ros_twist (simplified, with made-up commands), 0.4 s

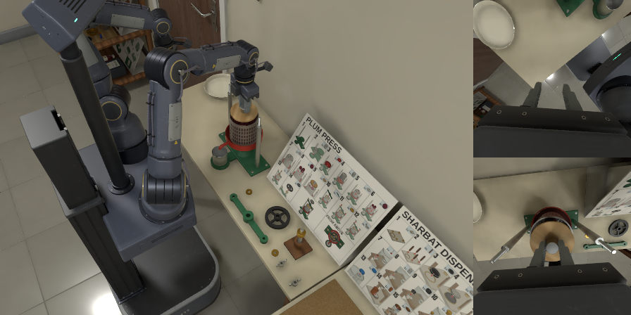R 453 -17 246, 0 0 -100, -2 -100 0, 25. L 305 275 252, 0 0 -100, -71 -70 0, 43. Base. Camera -111 -887 1236, 33 54 -78, 85 -53 -1

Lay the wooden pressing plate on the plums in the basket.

right_twist: {linear: {x: 0.000, y: 0.001, z: -0.008}, angular: {x: 0.00, y: 0.00, z: 0.02}}
right_gripper: {position: 0.000}
left_twist: {linear: {x: 0.000, y: 0.000, z: 0.000}, angular: {x: 0.00, y: 0.00, z: 0.00}}
left_gripper: {position: 0.043}
cmd_vel: {linear: {x: 0.000, y: 0.000}, angular: {z: 0.000}}
